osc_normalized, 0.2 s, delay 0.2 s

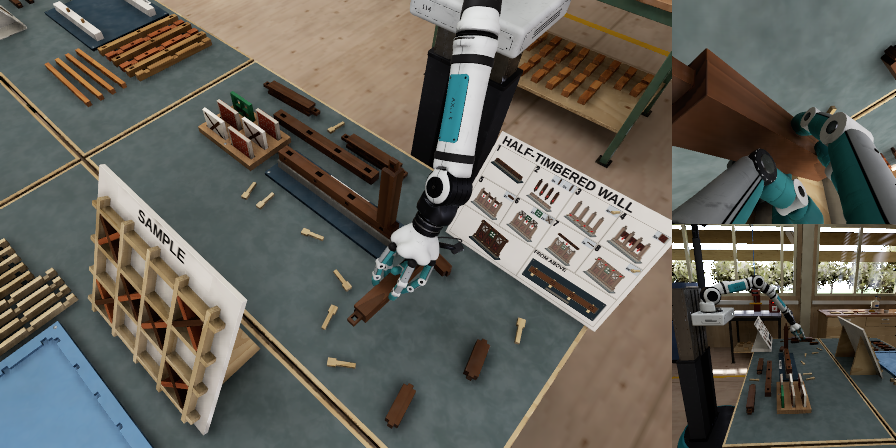R 731 322 123, 47 -4 -88, 88 -8 47, 54, tips 0 28 100, 22 -7 150, 23 28 155, -24 31 155, -21 -7 150. Base. Camera 1174 564 1007, -43 -41 -81, -68 73 -1

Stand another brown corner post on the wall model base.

[0.001, 0.004, -0.002, 0.000, 0.000, 0.000, 0.51, 0.000, 0.000, 0.000, 0.000, 0.000, 0.000, 0.000, 0.000, 0.000, 0.000, 0.000, 0.000, 0.000, 0.000, 0.000, 0.027, 0.176, 0.000]
